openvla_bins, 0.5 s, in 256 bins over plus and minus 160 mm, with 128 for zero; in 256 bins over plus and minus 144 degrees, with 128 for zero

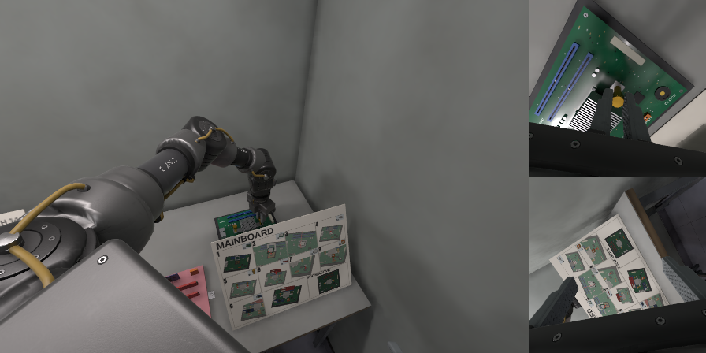R 262 418 497, -6 -22 97, -16 97 21, 110. L -15 164 925, 0 73 69, 67 51 -54, 14. Base. Head 34 43. Camera 1625, 0 -73 -69

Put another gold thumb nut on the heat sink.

128 128 128 128 128 128 255 128 129 127 128 166 164 1 128 128 128 128 128
